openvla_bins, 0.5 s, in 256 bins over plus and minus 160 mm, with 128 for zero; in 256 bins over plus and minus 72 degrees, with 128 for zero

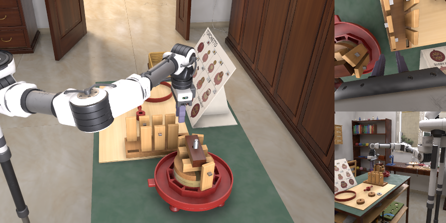R 44 15 1200, -1 83 56, -19 -55 81, 28. Base. Camera 858, 2 -83 -56

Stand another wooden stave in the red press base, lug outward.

128 131 139 128 129 129 65 128 128 128
